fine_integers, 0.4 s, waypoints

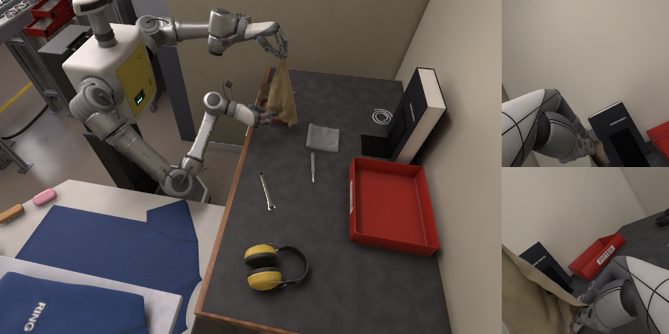R 662 -2 1059, 76 57 -30, 61 -80 2, 0, tips 17 44 135, 21 55 136, 7 52 136, -12 52 132. L 680 40 1284, 65 -8 -76, -76 -12 -64, 0, tips 18 -46 135, 18 -56 136, 6 -48 132, -11 -51 132. Base. Camera 748 -878 1820, -12 61 -78, 98 19 -1
66174,-239,105892,-21483,-7405,-15897,0,1739,4412,13514,2136,5528,13589,697,5163,13578,-1173,5165,13167,67999,3997,128424,-19315,17728,-7913,0,1760,-4555,13528,1813,-5623,13574,632,-4793,13198,-1105,-5132,13170,0,0,0

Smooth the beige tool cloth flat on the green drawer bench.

66387,-4335,107174,-21740,-8931,-14433,0,2115,7240,12302,2113,3808,12884,564,4314,13137,-1174,5261,13165,68016,4241,127757,-19314,18085,-7847,17,2135,-7416,12257,2139,-3773,12922,621,-4716,13210,-1106,-5180,13168,-38,-5,-2
